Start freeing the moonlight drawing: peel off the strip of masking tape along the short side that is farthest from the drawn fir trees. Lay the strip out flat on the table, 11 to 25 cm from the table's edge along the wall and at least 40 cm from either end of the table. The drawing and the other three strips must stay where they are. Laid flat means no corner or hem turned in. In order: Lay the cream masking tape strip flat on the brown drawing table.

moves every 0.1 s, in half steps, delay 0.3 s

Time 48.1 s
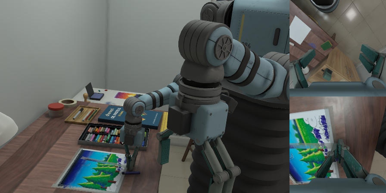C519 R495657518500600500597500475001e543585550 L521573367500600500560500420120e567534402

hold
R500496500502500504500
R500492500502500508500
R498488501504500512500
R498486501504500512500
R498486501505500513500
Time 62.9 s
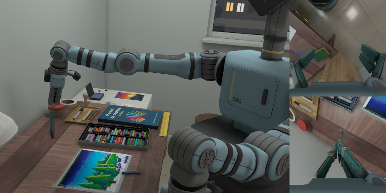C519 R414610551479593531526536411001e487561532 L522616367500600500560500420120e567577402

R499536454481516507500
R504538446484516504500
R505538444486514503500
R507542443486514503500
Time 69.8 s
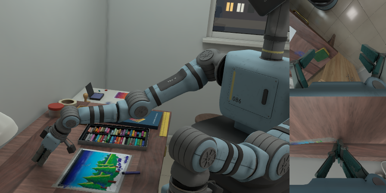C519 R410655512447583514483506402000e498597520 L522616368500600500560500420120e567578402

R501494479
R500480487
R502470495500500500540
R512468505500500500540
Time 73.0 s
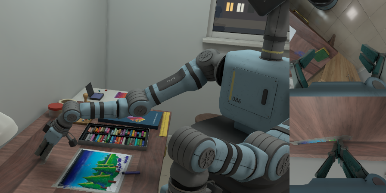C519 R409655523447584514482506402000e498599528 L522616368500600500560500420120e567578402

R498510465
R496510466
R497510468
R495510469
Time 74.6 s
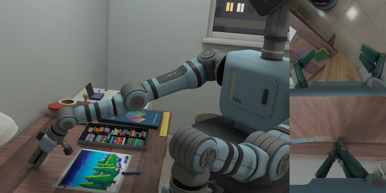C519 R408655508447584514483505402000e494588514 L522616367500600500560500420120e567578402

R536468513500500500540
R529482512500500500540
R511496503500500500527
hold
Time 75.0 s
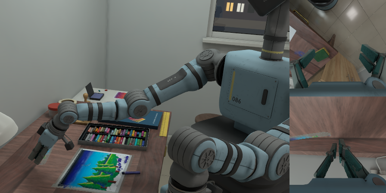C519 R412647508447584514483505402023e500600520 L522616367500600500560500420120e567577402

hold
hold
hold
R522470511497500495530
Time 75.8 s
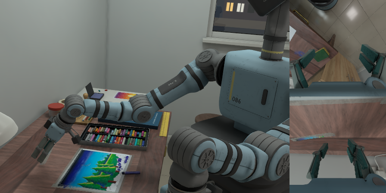C519 R418640510449585512484504401074e502604527 L521616367500600500560500420120e567577402

R549430522496498484500
R549430522494498485500
R546434524494500485500
R531458516
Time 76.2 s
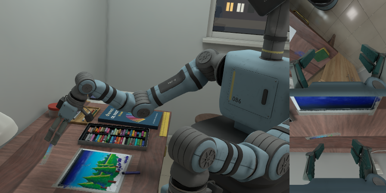C519 R429624515456590507486501401079e501602537 L522616367500600500560500420120e567577402

R510486506499500494500
hold
hold
hold
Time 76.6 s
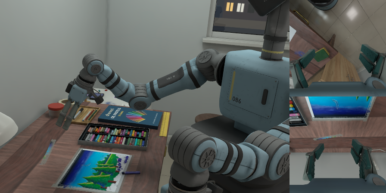C519 R436615519461592505486499401079e499598542 L522616368500600500560500420120e567577402

hold
hold
hold
hold
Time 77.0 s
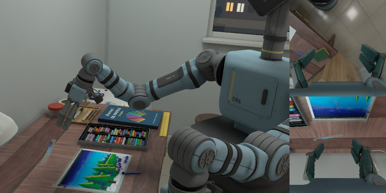C519 R436615519463593505486499401079e498597542 L522616367500600500560500420120e567577402

hold
hold
hold
hold
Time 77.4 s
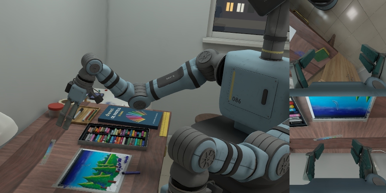C519 R436615519463593505486499401079e498597542 L521616367500600500560500420120e567577402

hold
hold
hold
hold
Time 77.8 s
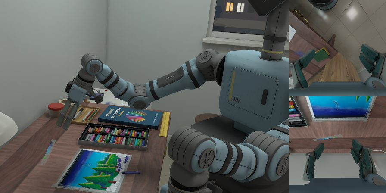C519 R436615519463593505486499401079e498597542 L521616367500600500560500420120e567577402

done
